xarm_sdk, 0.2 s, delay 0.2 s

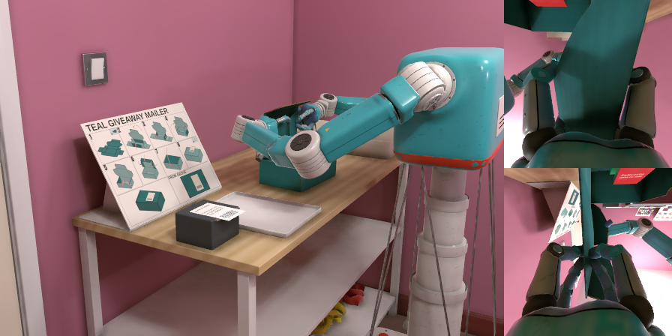R 531 -34 173, 12 98 -17, -69 21 69, 11, tips 0 -13 120, 10 0 118, 0 11 119, -12 0 119. L 526 99 173, 1 -98 -18, 71 14 -69, 70, tips 0 41 123, 42 0 123, 0 -42 123, -41 0 123. Base. Camera -304 1642 535, 50 -82 -27, -86 -52 0
right.set_servo_cartesian([531.0, -33.5, 173.0, 103.8, 44.4, -177.5])
right.set_gripper_position(73)
right.move_thumb(0.0, -13.0, 119.8)
right.move_index(9.7, 0.0, 118.3)
right.move_middle(0.0, 11.2, 118.6)
right.move_ring(-11.8, 0.0, 119.1)
left.set_servo_cartesian([525.6, 98.8, 173.2, -104.8, 44.1, 170.4])
left.set_gripper_position(472)
left.move_thumb(0.0, 41.4, 123.0)
left.move_index(41.6, 0.0, 123.4)
left.move_middle(0.0, -41.9, 122.9)
left.move_ring(-41.2, 0.0, 123.3)
base.move(0.0, 0.0, 0.0)

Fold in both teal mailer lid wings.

right.set_servo_cartesian([522.0, -58.5, 173.3, 103.7, 44.3, -174.2])
right.set_gripper_position(0)
right.move_thumb(0.0, -7.6, 116.8)
right.move_index(2.6, 0.0, 114.4)
right.move_middle(0.0, 3.7, 114.7)
right.move_ring(-2.3, 0.0, 114.1)
left.set_servo_cartesian([508.2, 72.4, 172.9, -105.0, 44.3, 173.7])
left.set_gripper_position(473)
left.move_thumb(0.0, 40.9, 123.5)
left.move_index(39.9, 0.0, 123.4)
left.move_middle(0.0, -42.3, 123.0)
left.move_ring(-41.3, 0.0, 122.3)
